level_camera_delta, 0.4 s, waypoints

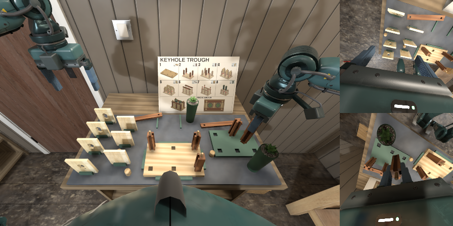R 274 341 283, 0 100 1, -76 1 -65, 24. L -294 245 365, 0 100 -1, 100 0 0, 110. Base. Head 0 45. Camera 555, 0 71 71, 100 0 0

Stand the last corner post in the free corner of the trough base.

R419488486500437500476 L500499500501500500500 B500500500
